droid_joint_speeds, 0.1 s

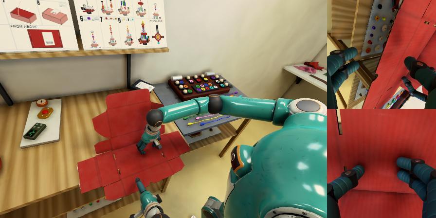R joints 84 15 -64 69 61 -89 -7, 507 55 19, 7 -2 -100, 26 97 -1, 49, tips 0 -35 145, 12 30 145, -12 32 146. L joints 35 81 -64 135 -1 -38 -88, 385 213 9, 62 -37 -69, 73 -4 68, 70, tips 0 44 146, 12 -44 147, -12 -43 147. Torso joints 445. Base. Camera 237 421 701, 39 -64 -66, -76 -63 15

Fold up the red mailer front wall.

[0.00, 0.00, 0.00, 0.00, 0.00, 0.00, 0.00, 0.58, 0.000, 0.000, 0.000, 0.000, 0.000, 0.000, 0.000, 0.011, 0.000, 0.00, 0.00, 0.00, 0.00, 0.00, 0.00, 0.00, 0.44, 0.000, 0.000, 0.000, 0.000, 0.000, 0.000, 0.000, 0.000, 0.000, 0.000, 0.000, 0.000, 0.00]
